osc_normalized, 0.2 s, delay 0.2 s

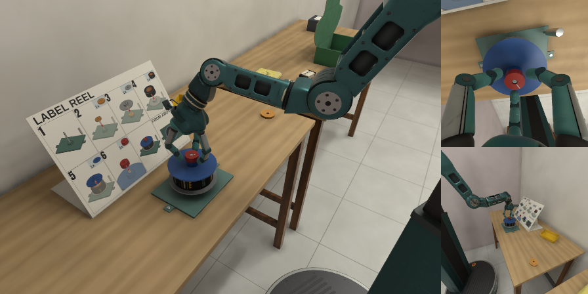R 417 308 123, -1 0 -100, -26 -97 0, 48, tips 0 -33 152, 27 16 152, -28 16 152. Base. Camera -206 602 687, 67 -41 -62, -52 -85 1

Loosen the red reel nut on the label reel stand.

[-0.001, -0.003, -0.001, 0.002, 0.003, 0.025, 0.49, 0.000, 0.044, 0.000, -0.039, -0.026, 0.000, 0.046, -0.030, 0.003, 0.000, 0.000, 0.000]
